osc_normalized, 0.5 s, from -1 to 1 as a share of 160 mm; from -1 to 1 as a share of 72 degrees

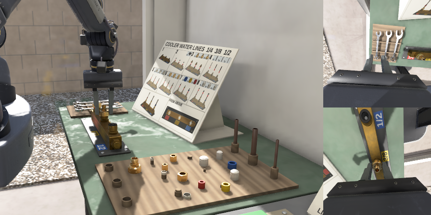R 381 156 857, 0 1 -100, -99 12 0, 30. L 409 492 950, 0 0 -100, 0 -100 0, 24. Base. Camera 195 -843 1131, 34 91 -26, 94 -35 1

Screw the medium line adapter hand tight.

[0.001, -0.001, 0.002, 0.000, 0.001, 0.221, 0.19, 0.000, 0.000, 0.000, 0.000, 0.000, 0.000, 0.57, 0.000, 0.000, 0.000]
